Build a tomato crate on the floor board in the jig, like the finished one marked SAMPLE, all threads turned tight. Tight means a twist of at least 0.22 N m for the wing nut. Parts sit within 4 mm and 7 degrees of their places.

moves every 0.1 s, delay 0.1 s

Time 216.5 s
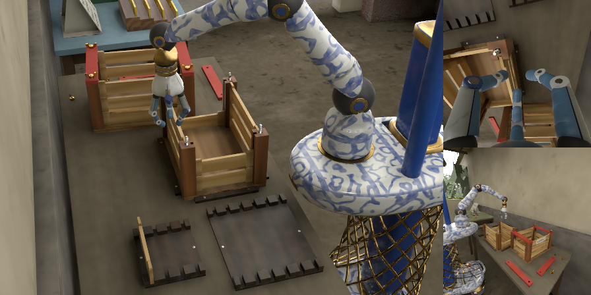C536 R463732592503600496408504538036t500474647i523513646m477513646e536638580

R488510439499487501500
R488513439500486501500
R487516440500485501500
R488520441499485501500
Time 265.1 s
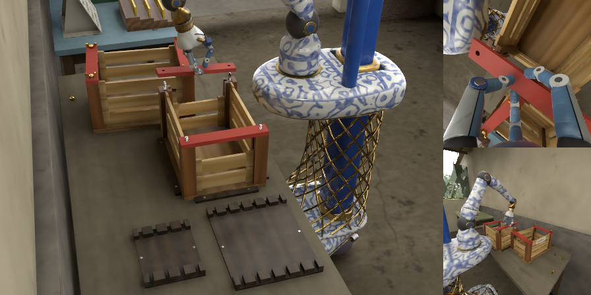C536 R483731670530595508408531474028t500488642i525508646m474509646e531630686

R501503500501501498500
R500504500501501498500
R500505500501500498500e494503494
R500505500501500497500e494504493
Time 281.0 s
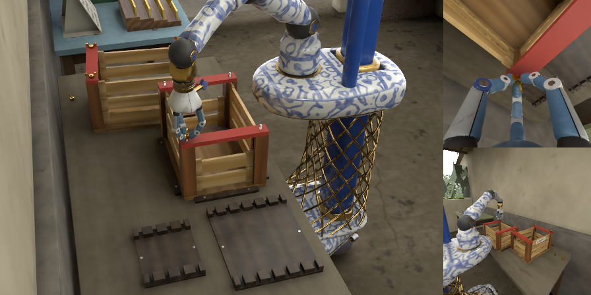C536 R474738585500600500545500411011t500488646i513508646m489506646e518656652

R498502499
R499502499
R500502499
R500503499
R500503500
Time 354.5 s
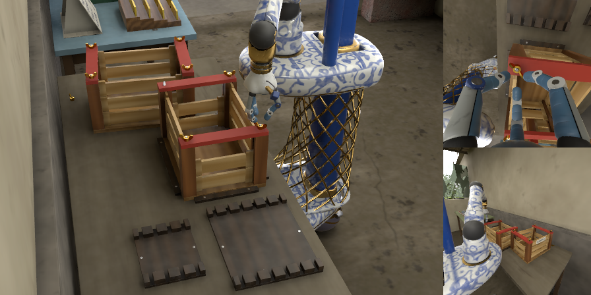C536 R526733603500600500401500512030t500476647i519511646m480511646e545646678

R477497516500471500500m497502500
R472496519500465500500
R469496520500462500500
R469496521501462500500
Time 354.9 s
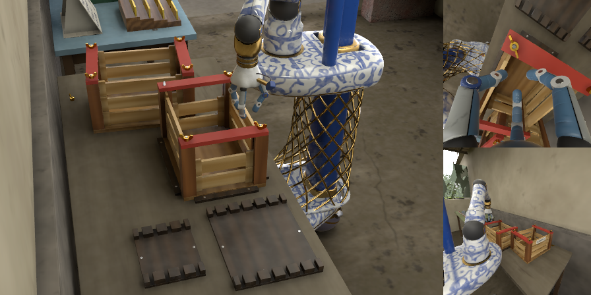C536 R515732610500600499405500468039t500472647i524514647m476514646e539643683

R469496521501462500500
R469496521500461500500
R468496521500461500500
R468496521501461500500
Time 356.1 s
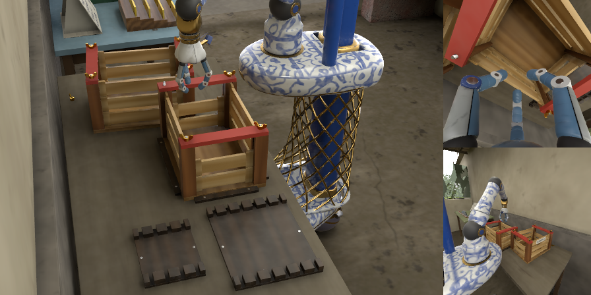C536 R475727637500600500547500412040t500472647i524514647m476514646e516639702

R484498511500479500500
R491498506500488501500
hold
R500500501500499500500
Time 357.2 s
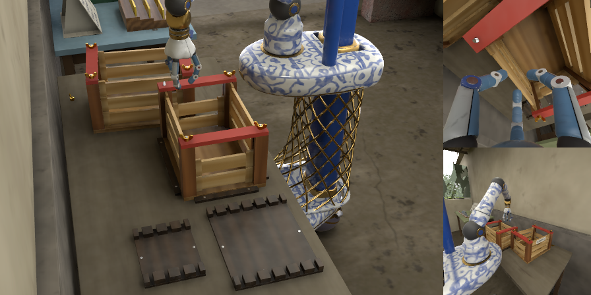C536 R469727641500600500569500428040t500472647i524514647m476514646e512640705

hold
hold
B501500499
B504500490
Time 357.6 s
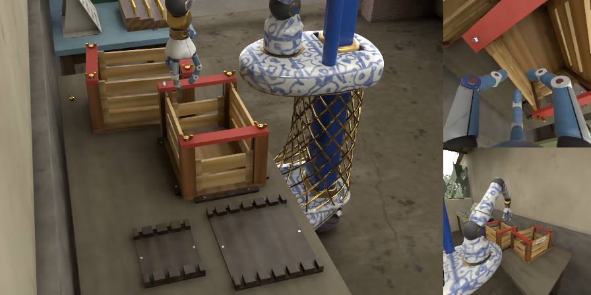C536 R469727641500600500569500428040t500472647i524514647m476514646e512640705

B511501474
B518502457
B523502445
B526502437
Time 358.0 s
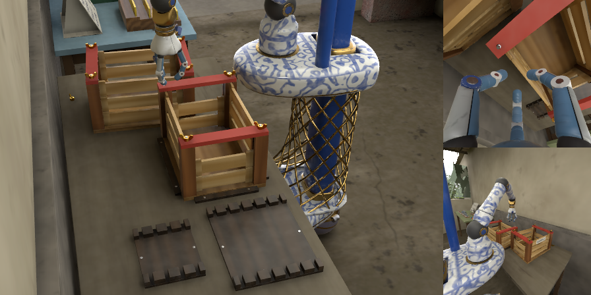C536 R454727648500600500562500422040t500472647i524514647m476514646e505640708

B527502433
B526502436
B523501444
B518501456
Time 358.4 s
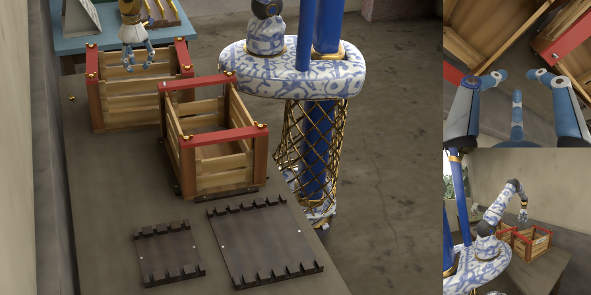C536 R428727669500600500546500411040t500472647i524514647m476514646e489640717

B512501473
B505501489
B501500497
B501500498
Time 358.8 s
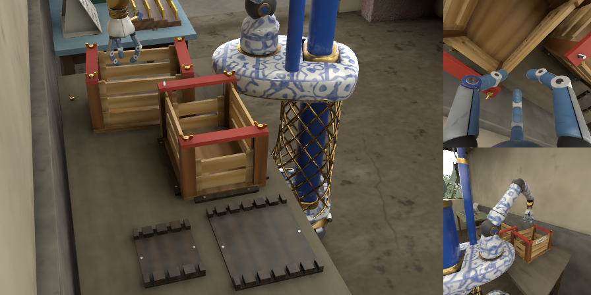C536 R420727677500600500540500408040t500472647i524514647m476514646e482640723

B502500497
B502501495
B503501492
B504500491
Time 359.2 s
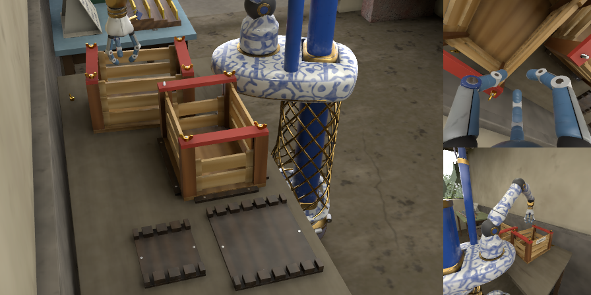C536 R418727679500600500539500408040t500472647i524514647m476514646e482640724

B504500490
B504501488
B505501486
B506500486
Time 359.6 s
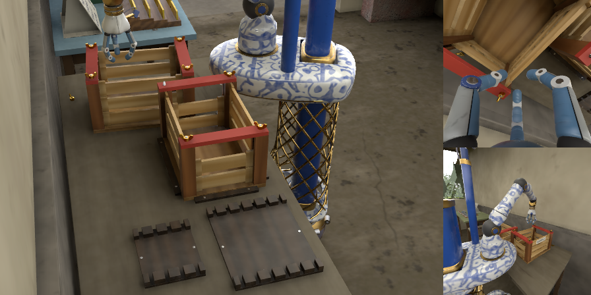C536 R414727683500600500536500407040t500472647i524514647m476514646e479640726

B507500485
B507501484
R500500500 B507501483
B507501483
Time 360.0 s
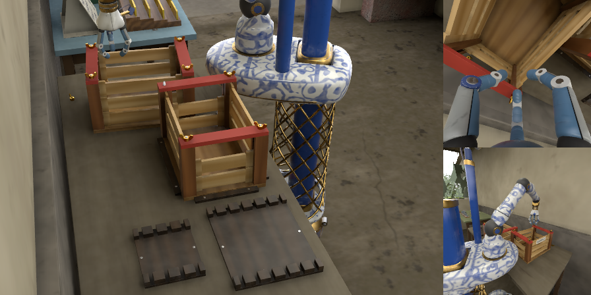C536 R409727690500600500531500405040t500472647i524514647m476514646e476640729

B507501482
B507501482
B507501482
B507501483
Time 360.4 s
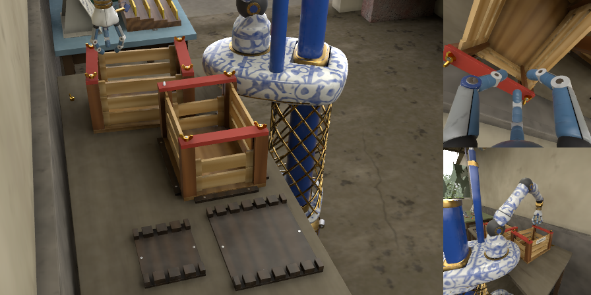C536 R404727697500600500526500403040t500472647i524514647m476514646e473640733

B507501483
B507500484
B507500484
B507501485
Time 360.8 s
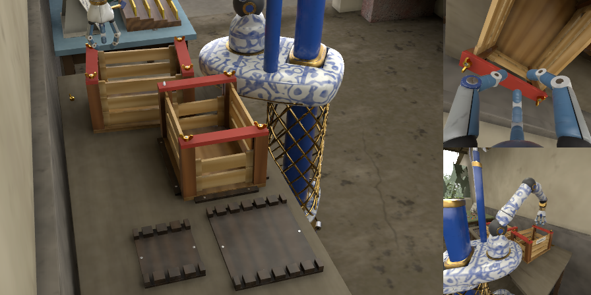C536 R399727704500600500521500402040t500472647i524514647m476514646e470640736

B506501486
B505501487
B504500488
B504500490
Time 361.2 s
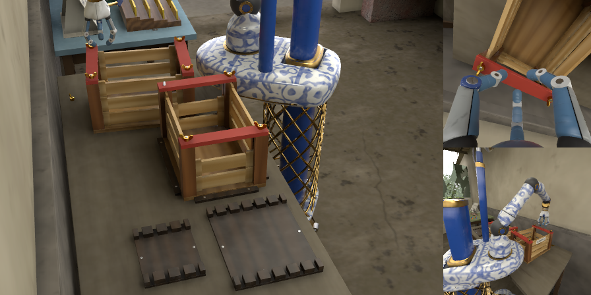C536 R395727711500600500517500401040t500472647i524514647m476514646e467640740

B504501491
B503501493
B502500495
B502500496
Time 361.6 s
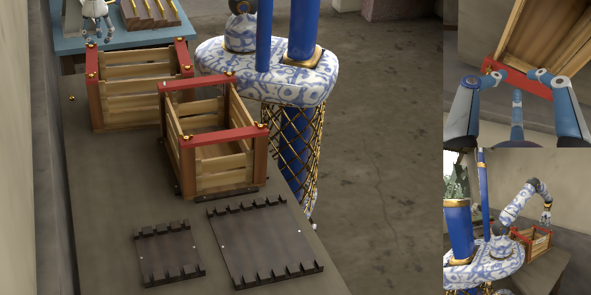C536 R393727714500600500515500401040t500472647i524514647m476514646e466640742

hold
hold
B500500499
B501500497
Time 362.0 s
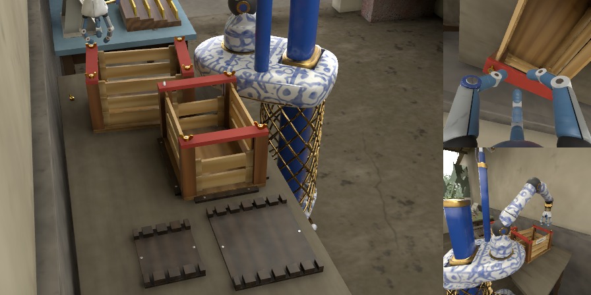C536 R392727715500600500514500401040t500472647i524514647m476514646e465640743

B502500495
B502500494
B503500494
B503500493
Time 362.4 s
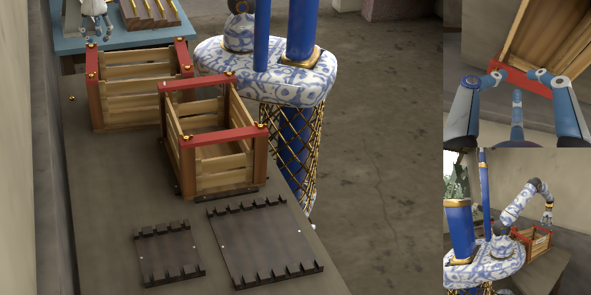C536 R391727718500600500513500401040t500472647i524514647m476514646e465640744

B503501492
B503501492
B504500492
B504500492
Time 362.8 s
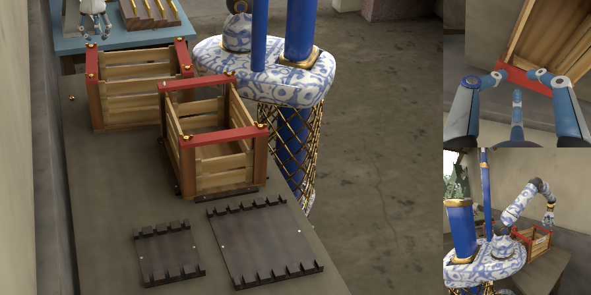C536 R390727721500600500510500401040t500472647i524514647m476514646e463640745

B503501493
B502501494
B502500495
hold
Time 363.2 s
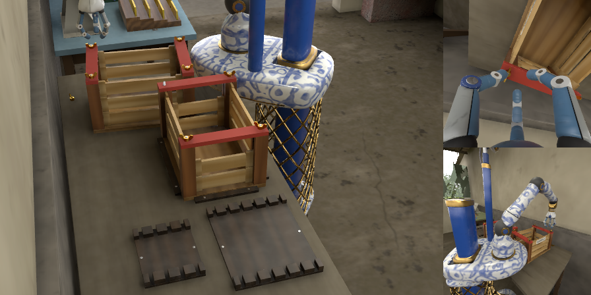C536 R388727724500600500508500400040t500472647i524514647m476514646e462640747

B501500498
hold
hold
hold
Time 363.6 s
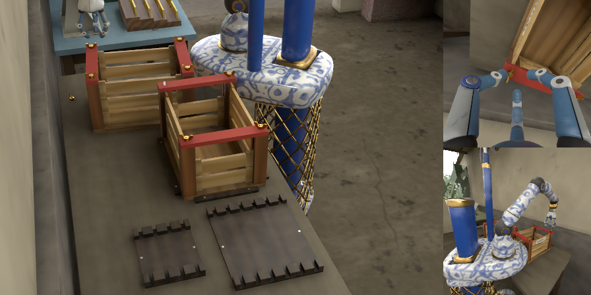C536 R388727725500600500508500400040t500472647i524514647m476514646e462640748

hold
R499500501
R494500508500498500500
R488500517500495500500
R479500529500492500500
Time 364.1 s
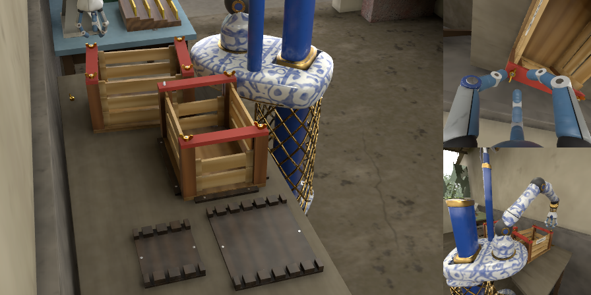C536 R386727728500600500510500401040t500472647i524514647m476514646e461640748

R471500537500488500500
R463500539500482500500
R460502534500475500500
R467512516500470501500
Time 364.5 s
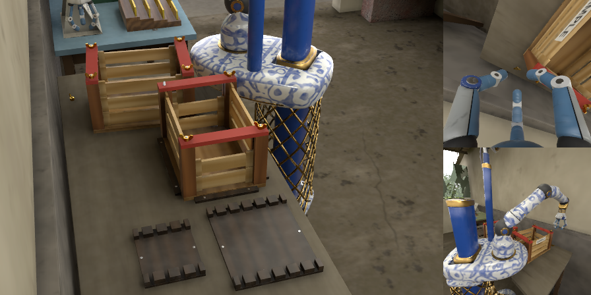C536 R372727743501600499532499405040t500472647i524514647m476514646e453649754

R477525497501467501500
R484539483501469501500
R488550478500474501500
R490555476500479501500
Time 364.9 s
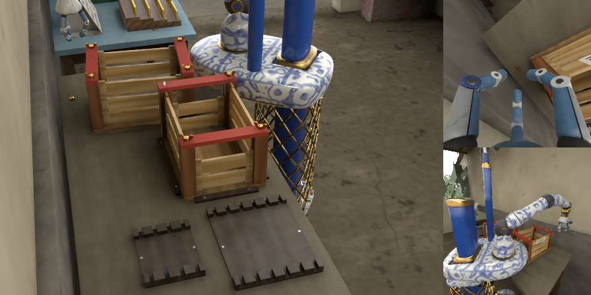C536 R363739741501600500570499429040t500472647i524514647m476514646e442664754

R493556475500482501500
R494556475500485501500
R494556476500486501500
R495553478500488501500
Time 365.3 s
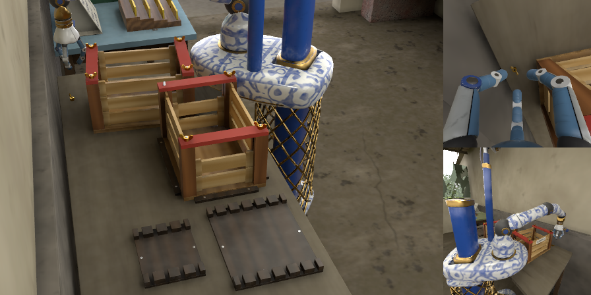C536 R359763731501600500586499449040t500472647i524514647m476514646e436677750

R496547480500490501500
R498535484500493501500
R499523489500495501500
R499512494
